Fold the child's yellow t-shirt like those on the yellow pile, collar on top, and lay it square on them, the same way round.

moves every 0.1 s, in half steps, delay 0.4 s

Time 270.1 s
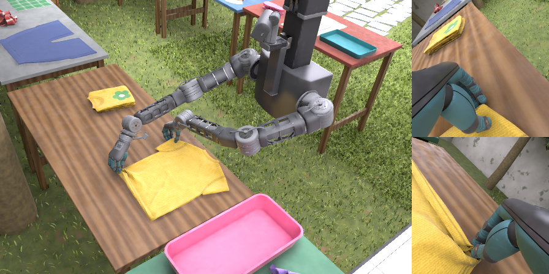C539 R420826580493599486455484412000t515537625i521551626m504551627r488547621e497769670 L477828647499600501567501426023t514473625i521435626m504435626r487435622e561763571

L503506495i500506500m500506500r500505500
L506506495i500506499m500506499r500505500
L507506493i500505499m500505500r500505500
Lt501500500i500502499m500501499r500507500
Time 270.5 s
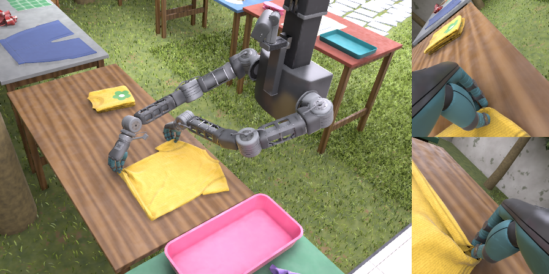C539 R420826580493599486455484412000t515537625i521551626m504551627r488547621e497769670 L478828646499600501567501426009t514467625i521443626m504443626r487442622e562765570

Lt502485496i499509497m501504498
Lt504471488i498517492m501508495
Lt506462480i497523487m501511493
Lt506462480i497524487m501512494
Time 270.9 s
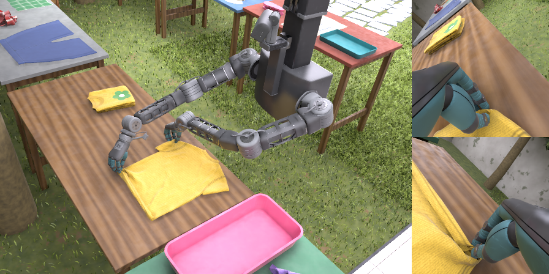C539 R420826580493599486455484412000t515537625i521551626m504551627r488547621e497769670 L478828645499600501567502426002t515467623i521450625m504450625r487448622e563766569

hold
Li497525487
Lt505462479i496527486m501513493
Li496527485m501514493
